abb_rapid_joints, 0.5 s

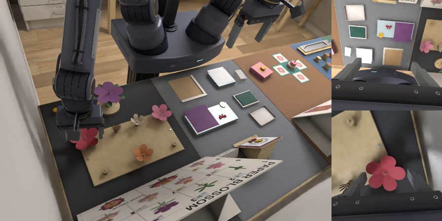R joints 37 28 -6 98 -18 42 -14, 366 -500 42, 0 0 -100, -29 -96 0, 90. L joints -44 24 -2 88 -14 82 46, 377 -5 308, 0 0 -100, 0 -100 0, 110. Torso joints 502. Base. Camera 753 -570 677, -47 43 -77, 47 86 20
T_ROB_R: MoveAbsJ [37.3,28.1,-6.4,98.1,-17.7,41.5,-14.0], vmax, fine, tool0;
T_ROB_R: g_MoveTo 89.9;
T_ROB_L: MoveAbsJ [-43.9,24.2,-2.0,87.8,-14.1,82.0,45.7], vmax, fine, tool0;
T_ROB_L: g_MoveTo 110.0;
Set_torso [501.9];
Set_base [0.0,0.0,0.0];

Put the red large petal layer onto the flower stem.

T_ROB_R: MoveAbsJ [37.3,28.2,-6.4,97.9,-17.6,41.8,-14.0], vmax, fine, tool0;
T_ROB_R: g_MoveTo 79.3;
Set_base [-0.1,0.1,0.0];
